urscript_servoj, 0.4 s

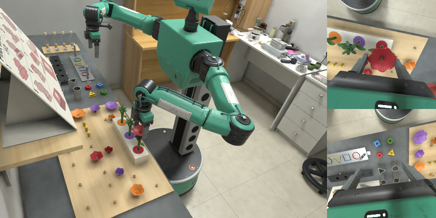R joints 96 57 -79 117 -80 102 -117, 496 -264 267, 0 0 -100, 2 100 0, 110. L joints 83 68 -78 120 91 -97 51, 485 341 188, 0 0 -100, 1 100 0, 72. Torso joints 610. Base. Camera 880 1002 922, -47 -63 -62, -86 50 15
servoj([1.6670, 0.9918, -1.3863, 2.0487, -1.4019, 1.7763, -2.0452]) # right
rq_move(0) # right
servoj([1.4518, 1.1903, -1.3531, 2.0876, 1.5852, -1.6871, 0.8879]) # left
rq_move(89) # left
set_torso([0.610])
set_base([0.000, 0.000, 0.0000])

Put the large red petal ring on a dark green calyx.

servoj([1.4197, 1.1939, -1.3666, 2.0906, 1.5539, -1.6551, 0.8847]) # left
rq_move(90) # left
set_base([0.000, 0.000, 0.0003])
